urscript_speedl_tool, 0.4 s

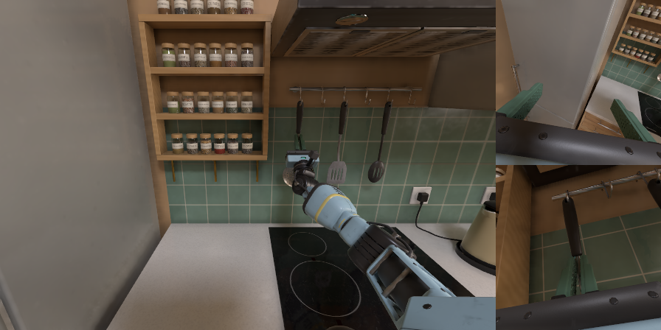R 197 150 828, 0 -67 74, 100 -1 0, 8. L -368 48 -152, -32 29 90, 94 2 33, 110. Head -45 17. Camera 576, 0 30 95, 100 0 0

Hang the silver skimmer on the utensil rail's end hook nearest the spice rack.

speedl(in_tool([-0.001, 0.000, -0.001, 0.00, 0.00, 0.00]), a=5) # right
rq_move(177) # right
speedl(in_tool([0.000, 0.000, 0.000, 0.00, 0.00, 0.00]), a=5) # left
rq_move(0) # left
set_head([0.00, 0.00])
